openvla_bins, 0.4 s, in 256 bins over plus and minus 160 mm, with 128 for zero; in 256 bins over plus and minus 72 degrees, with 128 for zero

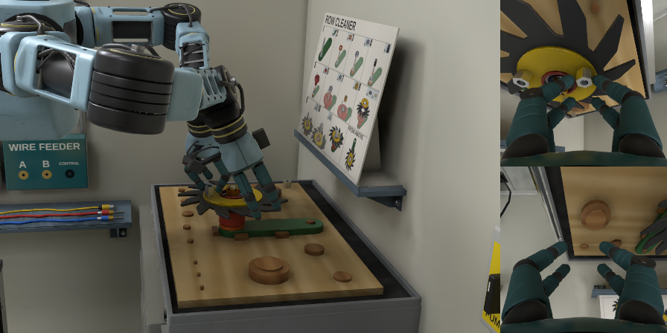R 21 62 1094, 38 85 35, -19 -30 94, 42, tips 19 -29 131, 19 29 131, -19 28 131, -19 -29 131. L -79 30 1330, 11 78 61, -92 -14 35, 23, tips 19 19 132, 19 -20 131, -19 -19 131, -19 20 131. Base. Camera 563, 4 -95 -30

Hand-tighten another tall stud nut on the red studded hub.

128 128 128 128 128 128 94 128 128 128 128 128 128 128 128 128 128 128 128 118 128 126 131 47 103 51 128 128 128 128 128 128 128 128 128 128 128 128 128 128 128
